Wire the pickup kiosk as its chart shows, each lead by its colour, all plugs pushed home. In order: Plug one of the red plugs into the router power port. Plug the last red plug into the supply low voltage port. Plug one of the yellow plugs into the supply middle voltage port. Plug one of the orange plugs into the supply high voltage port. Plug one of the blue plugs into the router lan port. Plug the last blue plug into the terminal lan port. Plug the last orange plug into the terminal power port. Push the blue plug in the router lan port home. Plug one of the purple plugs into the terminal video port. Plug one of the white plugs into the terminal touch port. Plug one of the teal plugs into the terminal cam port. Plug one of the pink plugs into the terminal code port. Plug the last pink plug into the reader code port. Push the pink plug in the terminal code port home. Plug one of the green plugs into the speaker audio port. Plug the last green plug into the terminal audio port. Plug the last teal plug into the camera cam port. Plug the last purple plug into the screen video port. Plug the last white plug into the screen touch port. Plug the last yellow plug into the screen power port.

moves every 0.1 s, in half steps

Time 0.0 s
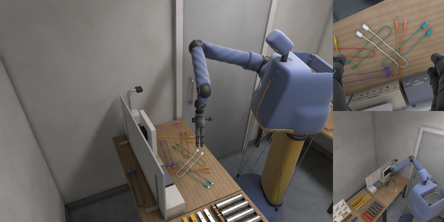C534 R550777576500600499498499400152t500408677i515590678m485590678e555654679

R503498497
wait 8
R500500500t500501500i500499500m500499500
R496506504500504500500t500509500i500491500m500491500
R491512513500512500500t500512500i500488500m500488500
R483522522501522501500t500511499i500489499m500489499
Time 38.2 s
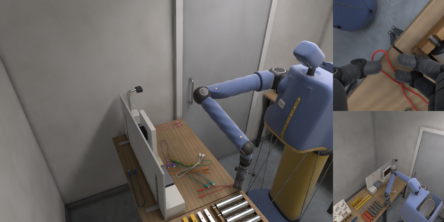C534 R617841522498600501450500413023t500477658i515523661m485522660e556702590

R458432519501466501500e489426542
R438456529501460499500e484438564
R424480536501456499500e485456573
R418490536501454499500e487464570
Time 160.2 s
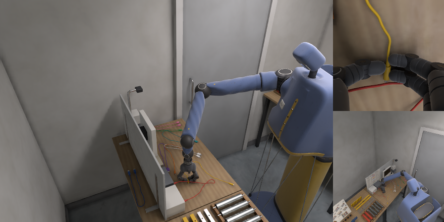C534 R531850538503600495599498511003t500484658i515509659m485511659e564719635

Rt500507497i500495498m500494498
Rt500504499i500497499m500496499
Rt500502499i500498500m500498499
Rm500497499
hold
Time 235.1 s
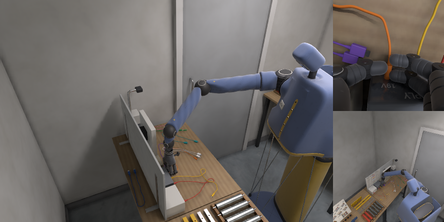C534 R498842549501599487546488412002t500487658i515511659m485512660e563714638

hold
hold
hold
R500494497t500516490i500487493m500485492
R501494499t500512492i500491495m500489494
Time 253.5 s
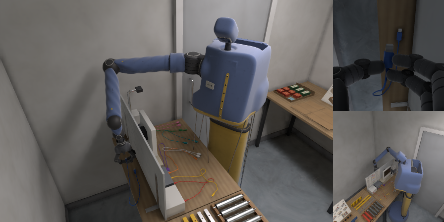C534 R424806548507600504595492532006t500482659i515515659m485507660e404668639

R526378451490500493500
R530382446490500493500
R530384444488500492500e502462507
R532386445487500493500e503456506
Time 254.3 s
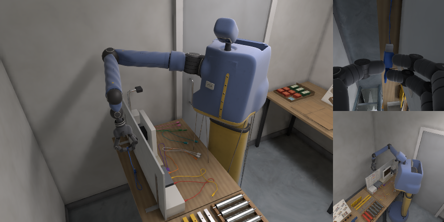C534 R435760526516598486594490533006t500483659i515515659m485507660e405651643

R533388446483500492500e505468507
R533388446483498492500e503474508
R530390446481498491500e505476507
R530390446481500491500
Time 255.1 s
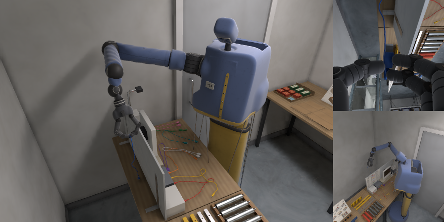C534 R448710501527587460592488537006t500482659i515515659m485507660e407639643

R529386453481500491500e504482501
R529384453480500492500e503484503
R528386455480500492500t500517489i500488494m500486492e503484503
R527386459481500491500t500519488i500486493m500484491e503488500
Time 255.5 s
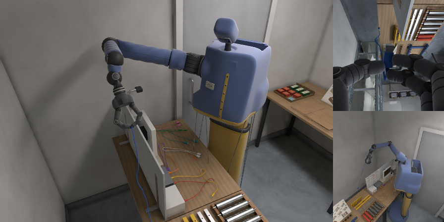C534 R453686490532580448592488538006t500482659i515515659m485507660e408633642

R525382461481500491500e504486498
R525382461481500491500e504484496
R525384461480500492500e504486493
R525382461481500494500e504484490
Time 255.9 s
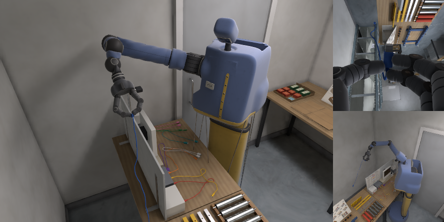C534 R457661481536570438591488539006t500482660i515515659m485507661e410628640

R528382461483498492500e505482486
R527382459483500492500t500517490i500488495m500486492
R527382459483500492500t500516490i500489495m500487492
R525380461484500494500t500516491m500487493
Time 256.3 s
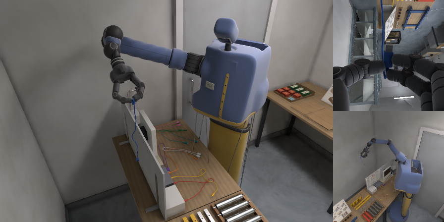C534 R462636472540560431590488541006t500482660i515515659m485507661e411623634

R525380461484500494500t500517489i500488494m500486491e510474474
R528380461484500494500t500516490i500490495m500487492e512470473
R527384462486500495500t500517489i500488494m500486491e514468470
R525388464487500496500t500516490i500489495m500487492
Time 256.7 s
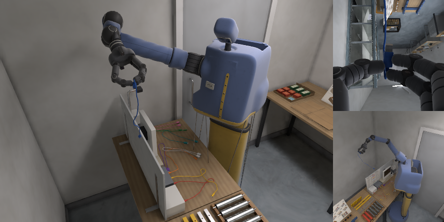C534 R467610463542551425590488543006t500482660i515515659m485507661e415614627

R524398465487500496500
R523408469490502496500t500515491i500490496m500488493
R519422474493502496500t500517490i500489495m500486492
R517432478493500496500e513478480
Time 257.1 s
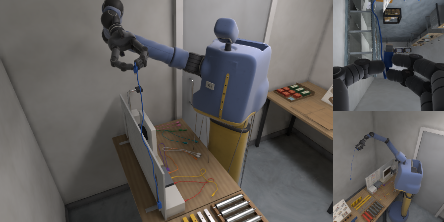C534 R470593457543546422589489543006t500482660i515515660m485507661e419608619

R515446484493500499500t500515491i500490495m500488493
R514456488
R511468491
R508480494499502499500
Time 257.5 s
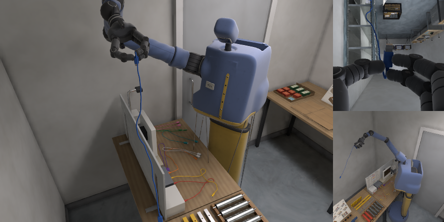C534 R472582453544543421589489544006t500482660i515515660m485507661e422603615

R506488497
R503494500497500500500
R504496501
hold
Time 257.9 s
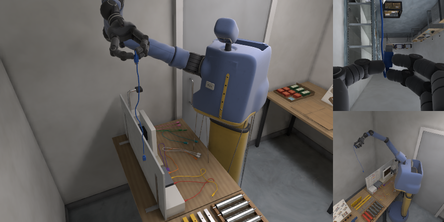C534 R472580453544542420589489544006t500482660i515515660m485507661e422603615

hold
hold
R508498500
R510498501
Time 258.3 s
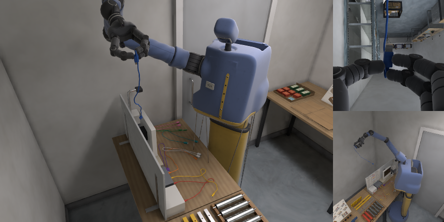C534 R473580453544542420589489544006t500482660i515515660m485507661e422603615

hold
hold
hold
B499501499
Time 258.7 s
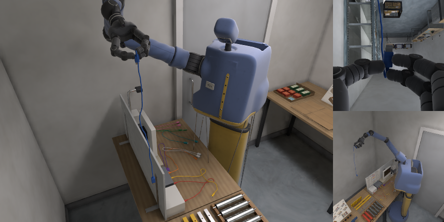C534 R473580453544542420589489544006t500482660i515515660m485507661e422603615

R506498500 B496504495
B492510488
B486517481
B481523474
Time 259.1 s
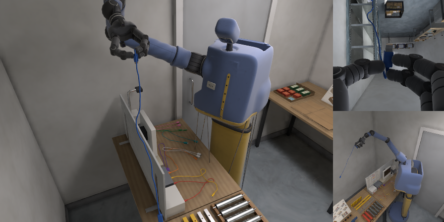C534 R472581457541542419591489541006t500482660i515515660m485507661e427603621

B476528467
B472534460
B468540455
B465544450
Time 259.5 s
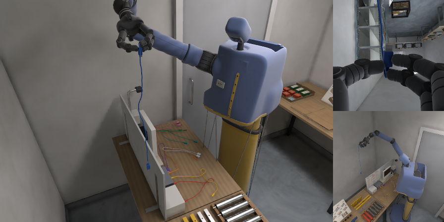C534 R474580473532541415595489530006t500482660i515514659m485507661e447603641

B462548445
B460551441
B458554439
B456556437
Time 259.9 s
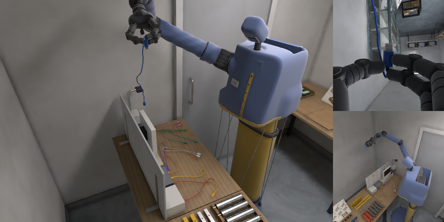C534 R479580496517541411599489513006t500482660i515514659m485507662e481603666

B455557435
B455557435
B456556436
B457555437
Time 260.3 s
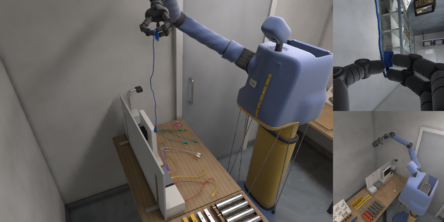C534 R490580520499541409599489494006t500482660i515514659m485507662e524603687

B458553439
B460551443
B463547447
Rm500487492 B466543451
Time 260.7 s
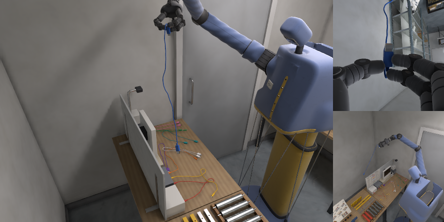C534 R503580540484541411597489477006t500482660i515514659m485507662e565603698

R501498499501500499500 B469538456
B473533462
Rt500516490i500490495m500486492 B478527469
Rt500515491i500490496m500487493 B482521475
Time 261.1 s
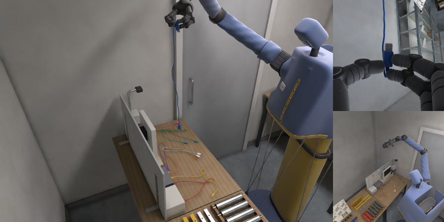C534 R513580552474542413593489466006t500482660i515514659m485507662e593603702

B487515482
Rm500487492 B493509490
hold
hold
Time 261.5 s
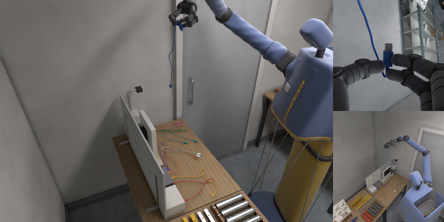C534 R516580555470542414592489463006t500482660i515514660m485507662e602603702

hold
hold
hold
hold
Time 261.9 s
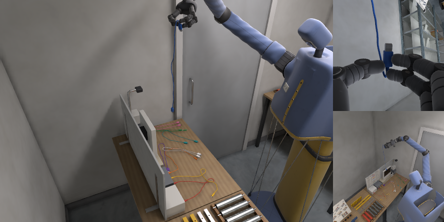C534 R516581555471542414592489463006t500482660i515514660m485507662e602603702

hold
hold
hold
R503498497
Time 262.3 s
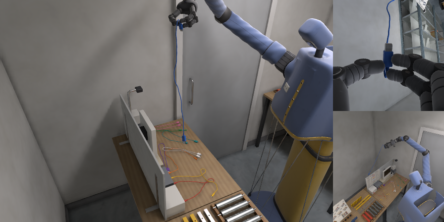C534 R516580555471542414592489463006t500482660i515514660m485507662e602603702

hold
hold
hold
hold
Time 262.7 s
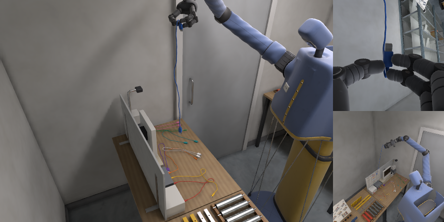C534 R516580555471542414592489463006t500482660i515514660m485507662e602603702

hold
hold
hold
hold
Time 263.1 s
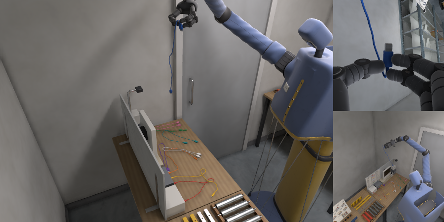C534 R516580555471542414592489463006t500482660i515514660m485507662e602603702

hold
hold
hold
hold
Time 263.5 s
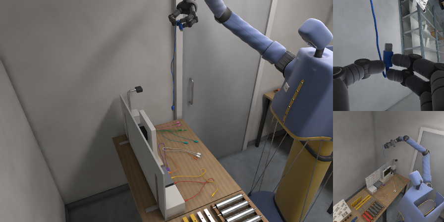C534 R516580555471542414592489463006t500482660i515514660m485507662e602603702

hold
hold
hold
hold
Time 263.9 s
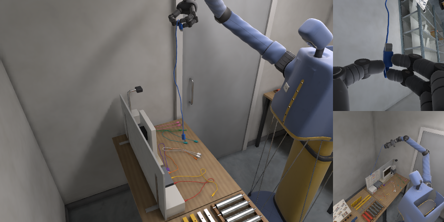C534 R516580555471542414592489463006t500482660i515514660m485507662e602603702

hold
hold
hold
hold
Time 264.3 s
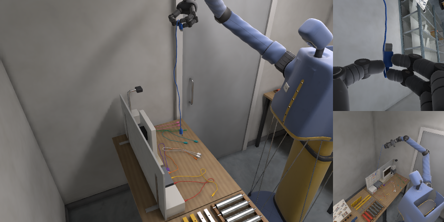C534 R516580555471542414592489463006t500482660i515514660m485507662e602603702

hold
hold
hold
hold
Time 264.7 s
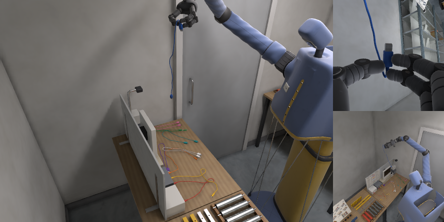C534 R516580555471542414592489463006t500482660i515514660m485507662e602603702

hold
hold
hold
hold
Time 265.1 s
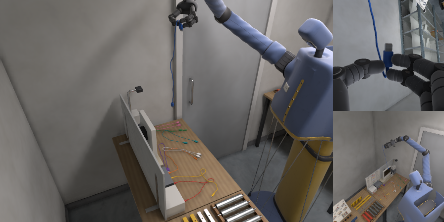C534 R516580555471542414592489463006t500482660i515514660m485507662e602603702

hold
hold
hold
hold
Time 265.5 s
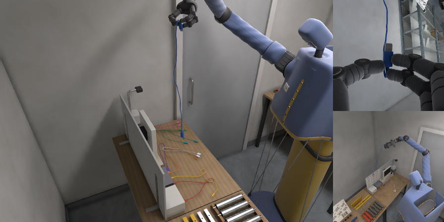C534 R516580555471542414592489463006t500482660i515514660m485507662e602603702

hold
hold
hold
hold
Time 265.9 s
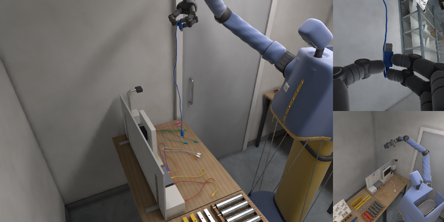C534 R516580555471542414592489463006t500482660i515514660m485507662e602603702

hold
hold
hold
hold
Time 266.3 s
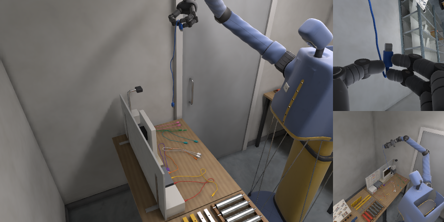C534 R516580555471542414592489463006t500482660i515514660m485507662e602603702

hold
hold
hold
hold
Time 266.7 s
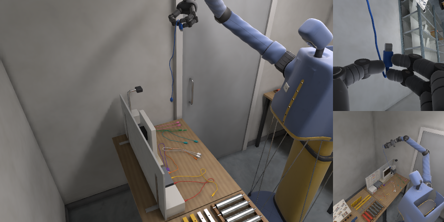C534 R516580555471542414592489463006t500482660i515514660m485507662e602603702

R504498498
R504502498
R506506500503498500500
R506510500504496501500
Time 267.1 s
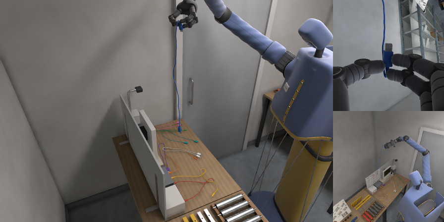C534 R516581555471543414592489463006t500482660i515514660m485507662e602603702

R504514501506494500500
R504518501506492500500
R506520503507492501500
R504524504510490501500
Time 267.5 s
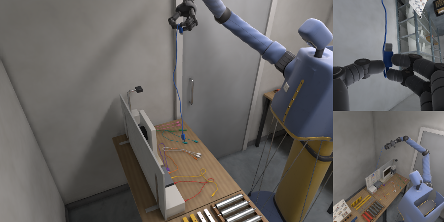C534 R517586556475546415594491468006t500482660i515514660m485507662e602603702

R506528505511488500500
R507530504513486501500
R506532505514486502500
R505534507514484502500t500516490i500489495m500486492
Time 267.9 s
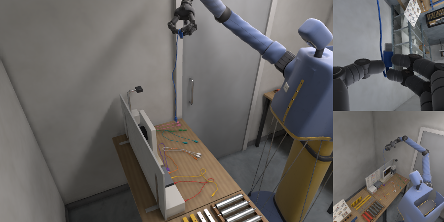C534 R517593558483553417597494476006t500482660i515514660m485507662e602601700

R505536507516482504500
R506538508519480503500t500518489i500488494m500485491
R506538508521478506500t500520487i500487493m500483489
R507540507522476509500i500486493e509456467
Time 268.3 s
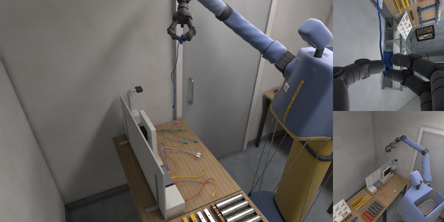C534 R518601561492561422599498488006t500482661i515514660m485507662e602596696

R506540505522476509500e510454466
R507540507522476509500
R507540507520476510500
R506540508520474513500
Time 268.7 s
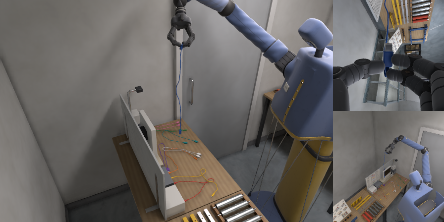C534 R519610563501572431600506507006t500482661i515514660m485507662e604587689

R507536507520474513500
R507536507519476515500
R507536507518476516500
R507536507518474516500
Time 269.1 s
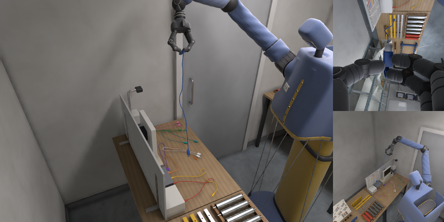C534 R520620566505582443594515529006t500482661i515514660m485507662e607579682

R507536507516474518500
R507538507515474519500
R507538507515474519500
R507536507514476521500
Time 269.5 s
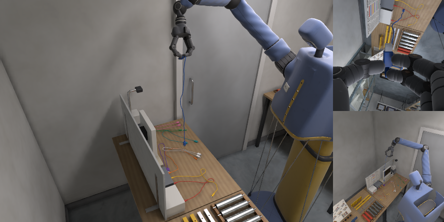C534 R520629568504588453584523549006t500482661i515514660m485507662e609574677

R509536505511476521500
R510538507509474522500e513492507
R509538508508474524500e513496512
R509536508507474522500e512502519
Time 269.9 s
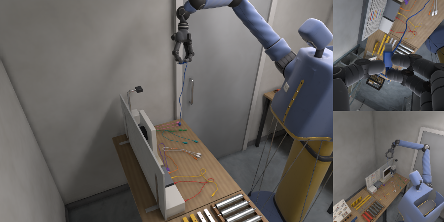C534 R521638570497591459568531566006t500482661i515514660m485507662e613571679

R509538508505476521500e508508524
R509538508504476522500e507510531
R509538508502474524500
R509540508501474523500
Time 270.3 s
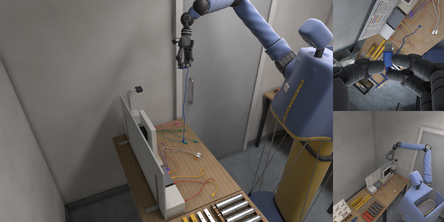C534 R522647573490591461549539578006t500482661i515514660m485507662e615572685

R510542509499476521500
R509542511498476523500
R509542511495476523500
R509542511494476521500
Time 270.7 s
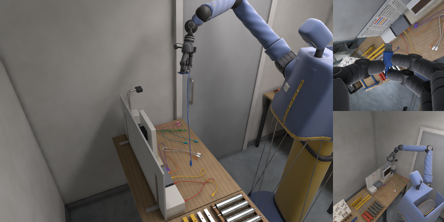C534 R523656575482589457527546585006t500482661i515514660m485507662e617578695

R509542511495478520500e505536548
R509540508495478517500e506534544
R507538507494480516500e503538544
R507538510494482516500
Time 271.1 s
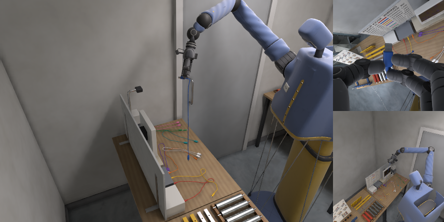C534 R524666578478584451506551586006t500482661i515514660m485507662e618584704

R507534510493486513500
R507532507493486510500
R507530507495488509500i500487493
R506528505495490509500t500517489i500489494m500486491
